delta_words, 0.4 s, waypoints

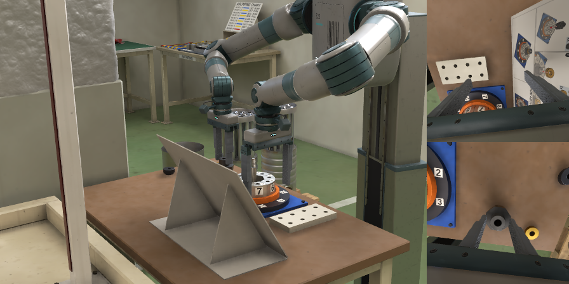R 17 651 2038, 0 100 0, -54 0 84, 54. L 131 586 1577, -1 100 1, -82 0 -58, 128. Base. Camera 725, -1 28 96, 100 3 0

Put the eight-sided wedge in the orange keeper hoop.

R down 8 tipaway 0 close 40 L tipaway 0 B500500500
